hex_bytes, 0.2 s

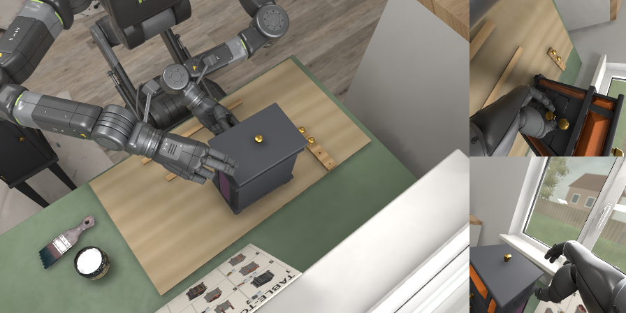R -27 799 361, 61 79 2, 71 -53 -47, 60, tips 15 9 125, 24 84 125, 7 84 126, -10 40 66, -22 39 59. L 17 951 503, 51 -6 -86, -51 -83 -25, 13, tips 15 -31 125, 25 -59 126, 6 -60 126, -10 -43 56, -22 -42 51. Base. Camera 1887, 1 90 43, 100 -1 0

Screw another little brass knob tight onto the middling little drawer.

8048028028008008005F28008008008008008008008008008008008008008008007FE7FA7FD80185B32FD4A7FC81E8038017E78008007E4803800800800800800800800800800
